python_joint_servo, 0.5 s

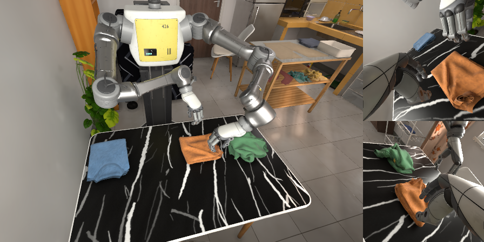R joints 65 18 -86 121 27 -91 91, 461 129 872, -3 -2 -100, 91 41 -4, 34, tips 14 26 134, 25 76 135, 6 76 136, -11 77 132. L joints 62 52 -63 84 117 -64 -65, 659 188 872, -1 -9 -100, 11 99 -9, 34, tips 14 -26 134, 25 -76 135, 7 -76 135, -11 -77 131. Torso joints 718. Base. Camera 1094 -113 1461, -71 20 -67, 23 97 4
right.servo_j([1.143, 0.320, -1.502, 2.118, 0.480, -1.593, 1.590])
right.gripper.move(0.034)
right.move_thumb(0.014, 0.026, 0.134)
right.move_index(0.025, 0.076, 0.135)
right.move_middle(0.006, 0.076, 0.136)
right.move_ring(-0.011, 0.077, 0.132)
left.servo_j([1.088, 0.911, -1.098, 1.459, 2.034, -1.109, -1.132])
left.gripper.move(0.034)
left.move_thumb(0.014, -0.026, 0.134)
left.move_index(0.025, -0.076, 0.135)
left.move_middle(0.007, -0.076, 0.135)
left.move_ring(-0.011, -0.077, 0.131)
torso.move(0.718)
base.move(0.000, 0.000, 0.000)

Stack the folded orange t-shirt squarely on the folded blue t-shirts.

right.servo_j([1.086, 0.256, -1.488, 2.108, 0.446, -1.868, 1.863])
right.move_thumb(0.015, 0.025, 0.134)
right.move_middle(0.006, 0.076, 0.135)
left.servo_j([1.121, 0.873, -1.143, 1.490, 1.963, -1.080, -1.051])
left.move_thumb(0.015, -0.026, 0.134)
